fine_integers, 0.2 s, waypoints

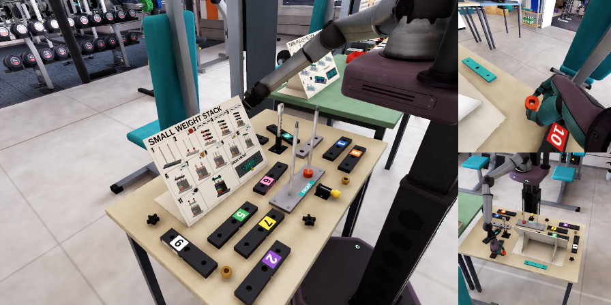R 645 132 51, -22 45 -86, 90 44 0, 16, tips 15 25 124, 15 68 125, 6 45 63, -10 41 57, -22 41 52. Base. Camera -182 778 640, 66 -51 -56, -64 -77 -5
64531,13176,5133,-14155,-22627,-3796,1584,1527,2538,12382,1470,6780,12521,644,4465,6312,-971,4145,5684,-2176,4118,5153,0,0,0

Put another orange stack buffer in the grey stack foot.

64592,13110,6841,-14151,-22630,-3797,35,1707,4180,11997,1708,5187,12103,643,4469,6298,-1072,4233,5591,-2173,4205,5063,5,-10,0
